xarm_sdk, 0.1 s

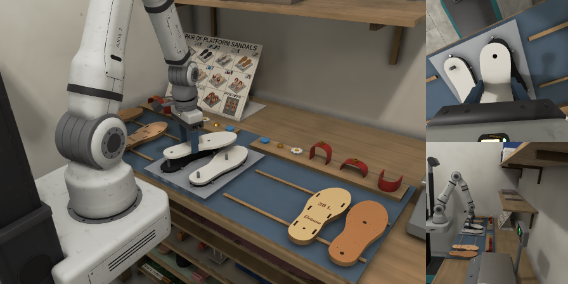R 407 56 843, 0 -1 -100, 32 95 -1, 59. Base. Camera -320 -633 1390, 68 56 -48, 62 -78 -3
arm.set_servo_cartesian([406.9, 55.8, 843.0, -179.7, 0.2, 161.2])
arm.set_gripper_position(456)
base.move(0.0, 0.0, 0.0)

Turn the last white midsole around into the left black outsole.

arm.set_servo_cartesian([402.8, 75.4, 838.5, -179.9, -0.2, 175.7])
arm.set_gripper_position(379)
